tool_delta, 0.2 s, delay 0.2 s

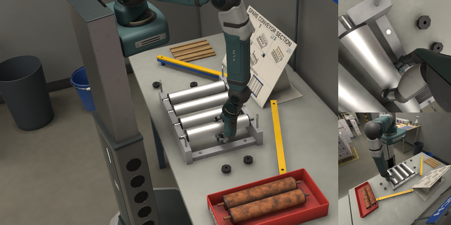R 49 1145 1383, -51 55 66, 14 81 -56, 43, tips 16 18 124, 25 76 126, 7 76 125. Base. Camera 1220, -7 60 79, 99 12 0

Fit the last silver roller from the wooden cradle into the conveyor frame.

R501506504500500500485t502532491i498482496m499483495
